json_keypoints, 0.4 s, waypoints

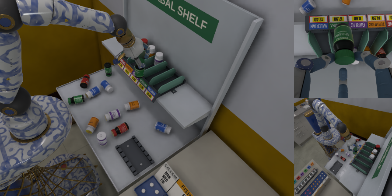R 589 -60 1127, 51 6 -86, 42 85 31, 37, tips 0 -26 147, 28 16 148, -18 11 147. Base. Camera 142 -658 1728, 42 50 -76, 81 -59 5
{"arm": {"points": [528.0, -66.7, 1230.3, 577.3, -84.2, 1118.6, 601.4, -35.8, 1136.2], "thumb": [0.0, -25.7, 147.0], "index": [28.1, 16.4, 148.1], "middle": [-18.1, 10.7, 146.8]}, "base": [0.0, 0.0, 0.000]}

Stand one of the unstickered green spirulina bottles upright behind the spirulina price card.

{"arm": {"points": [624.1, -71.5, 1240.0, 678.4, -88.0, 1132.2, 699.4, -54.8, 1145.8], "thumb": [0.0, -22.6, 145.8], "index": [23.6, 11.8, 146.8], "middle": [-18.0, 10.7, 146.9]}, "base": [0.2, 0.0, 0.000]}
